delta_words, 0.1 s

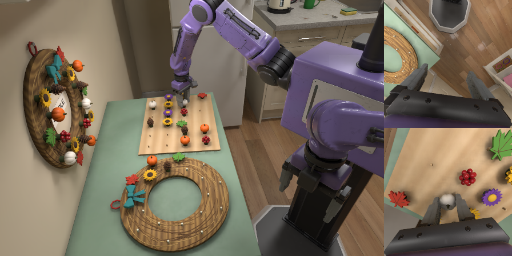R -72 697 1031, 0 100 0, -64 0 -77, 38. L 225 485 327, 0 100 0, 67 0 -74, 94. Base. Camera 738, -3 64 77, 100 5 0

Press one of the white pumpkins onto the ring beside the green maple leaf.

R up 11 close 38 L right 0 B500500500
